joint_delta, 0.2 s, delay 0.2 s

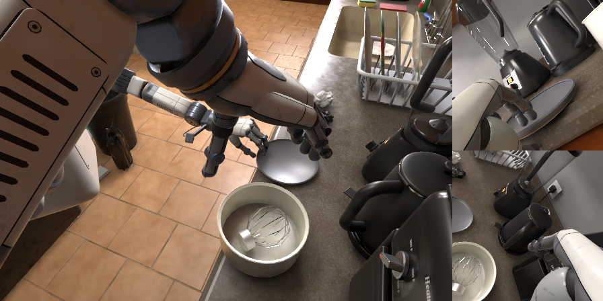R joints 21 108 23 120 -73 86 -145, 335 -290 364, 0 0 -100, 100 0 0, 96, tips 15 -12 123, 21 106 124, 4 106 125, -13 107 122, -28 104 102. L joints 34 37 -64 85 28 6 21, 515 10 8, 47 -51 -72, -51 51 -69, 26, tips 15 -26 124, 24 -68 125, 6 -68 125, -10 -40 66, -21 -39 59. Torso joints 653. Camera 221 -479 588, 26 65 -71, 92 -38 -2

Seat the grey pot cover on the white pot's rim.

L493495504489498520497494t500496500i500504500m500505500r500500500l500500500
